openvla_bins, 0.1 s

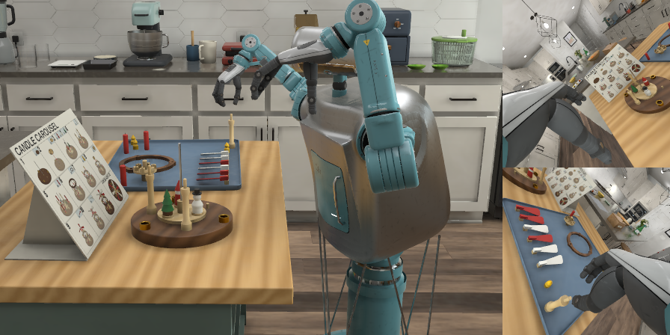R -81 -237 2278, 0 96 29, -87 14 -47, 36, tips 15 21 124, 24 72 126, 6 72 125. L 67 -135 1265, -25 91 32, 96 28 -4, 96, tips 15 12 123, 21 -106 124, 4 -106 125. Base. Camera 626, 0 -96 -30

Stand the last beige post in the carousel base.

129 132 131 128 128 128 96 128 128 128 128 128 128 128 128 128 128 128 128 128 128 128 255 128 128 128 128 128 128 128 128 128 128 128 128
